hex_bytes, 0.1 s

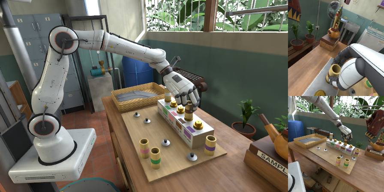R 204 388 695, 27 96 8, 47 -6 -88, 35, tips 22 35 176, 34 91 178, 9 91 178, -14 60 80, -31 59 72. Base. Camera 568, -3 42 91, 100 7 0

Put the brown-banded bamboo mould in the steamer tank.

80C80F7B4800800800B958017E78008048167FE8008167FF800800800800800800800800800
